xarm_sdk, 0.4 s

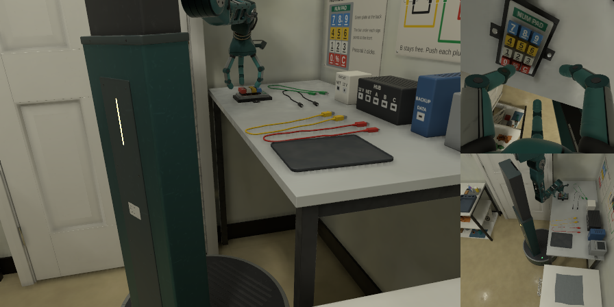R 383 146 70, 0 0 -100, -68 -73 0, 85, tips 0 -50 154, 44 25 152, -44 25 152. Base. Camera -521 -652 269, 67 65 -36, 68 -73 -4
arm.set_servo_cartesian([383.4, 146.1, 69.5, -179.8, 0.0, -42.7])
arm.set_gripper_position(487)
arm.move_thumb(0.0, -50.5, 153.7)
arm.move_index(43.8, 25.3, 152.4)
arm.move_middle(-43.9, 25.3, 152.1)
base.move(0.0, 0.0, 0.0)

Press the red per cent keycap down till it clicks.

arm.set_servo_cartesian([350.6, 164.1, 134.5, -180.1, -0.1, -42.8])
arm.set_gripper_position(631)
arm.move_thumb(0.0, -63.7, 152.6)
arm.move_index(55.0, 31.2, 152.3)
arm.move_middle(-55.1, 31.3, 152.1)
